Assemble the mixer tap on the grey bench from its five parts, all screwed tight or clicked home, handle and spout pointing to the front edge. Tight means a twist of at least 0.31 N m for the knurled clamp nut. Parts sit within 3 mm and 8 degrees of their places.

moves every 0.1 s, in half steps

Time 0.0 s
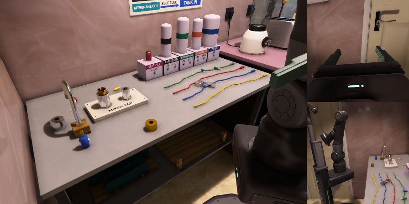C533 R541529286409529472533514407110e586461377

R498500501500500500460
R491504508499502498460
R478512521500506496460
R466522536497514488500
R456528547495524477460
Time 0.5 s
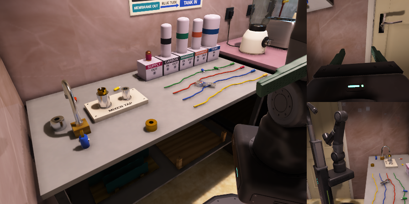C533 R535533292409535478527510404072e589462379

R453532553493532471460
R453534553491536470468
R455532552489538471500
R455532552486538471500
R455532552485540472500
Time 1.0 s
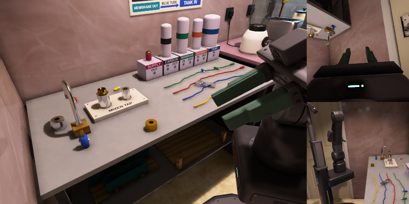C533 R522541306419559503494496400038e599461377

R457532551483540473500
R457534548482540476500
R457532548481540477500
R457532548479540478500
R456530547477542479500
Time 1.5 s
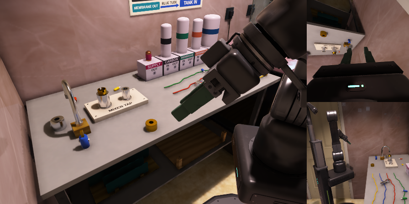C533 R511550320438577517456484412038e604459364

R458530546475542480500
R457532544477542482500
R457530544476544484500
R457530544474544486500
R459530543474544488500
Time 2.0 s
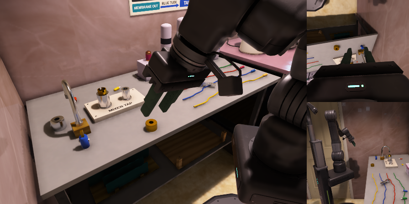C533 R500558330457589518425476439038e596457350

R457530541475544490500
R455528541473544491500
R455528541473544491500
R457528541472546494500
R456528540473546496500
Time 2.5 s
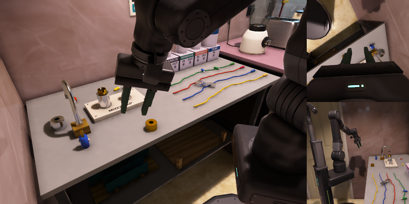C533 R487567343472596507405473488038e580457343

R455528541473546498500
R454528539474548500500
R455528538474548500500
R454528539473548503500
R452528540474548504500
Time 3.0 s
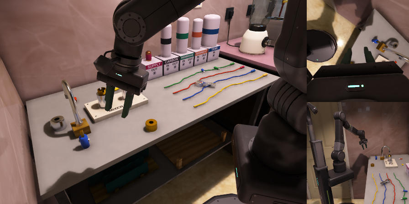C533 R474575353472596495411476538038e563460344

R454526539474548504500
R453528537475550506500
R451528538475550506500
R451528538477550508500
R449528539478550509500
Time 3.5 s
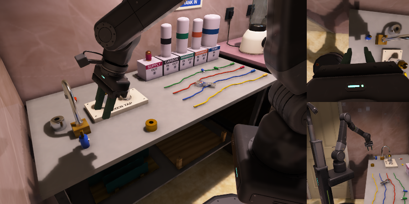C533 R461582363464592488436485576038e548465349

R451530538479552511500
R450532537479552511500
R449534535480550513500
R449536535481544512500
R458536524488532508500
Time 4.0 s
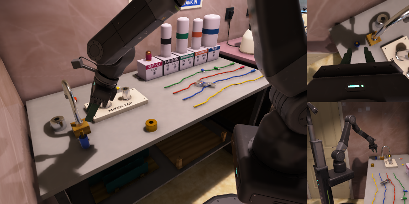C533 R445593374448585491482499598038e535472355

R473530510495516503500
R487518501
R497506499
R502500499
hold
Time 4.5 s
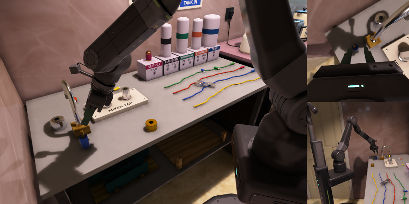C533 R443597374448585492486500599038e530476355

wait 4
R504496500
hold
R502498499
hold
hold
hold
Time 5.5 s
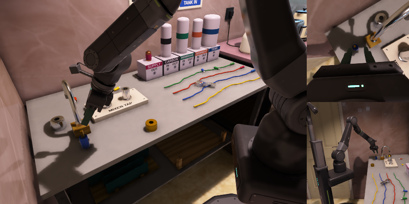C533 R443596374448585492486500599038e530476355

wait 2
R500510493
R496522483
R493530481
R488534484
R483534492
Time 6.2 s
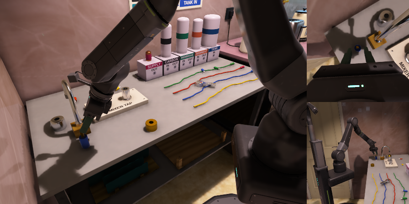C533 R441602371448585492486500599038e525479354

R483532496
R486526497500498500500
R489520498
R494510499500500500500
hold
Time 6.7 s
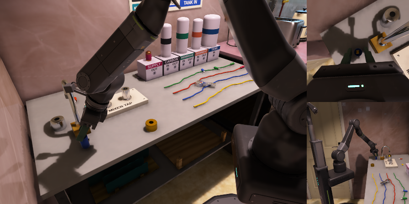C533 R437609370448585492485500599038e519484354

hold
hold
R502498499500500500462
hold
hold
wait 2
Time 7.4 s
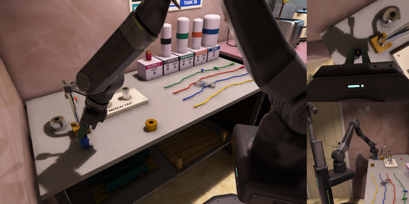C533 R437609370448585492485500599010e519484354

hold
hold
hold
R503494501
R501478502
R503460508500506500500
